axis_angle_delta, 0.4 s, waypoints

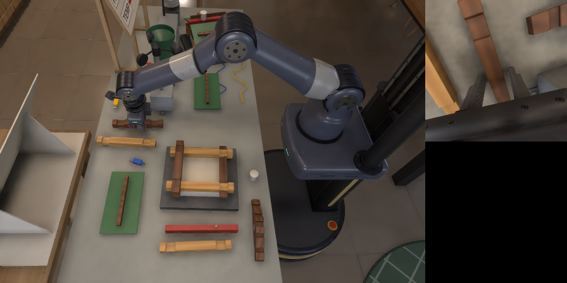R 679 -54 19, 0 -17 -99, 0 -99 17, 40. Base. Camera 485 591 839, -6 -57 -82, -100 3 5

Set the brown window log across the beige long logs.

position: 0.0 0.0 -0.2; rotation: -0.09 0.14 0.99 0.5; gripper: 0.0
base: 0.0 0.0 0.0
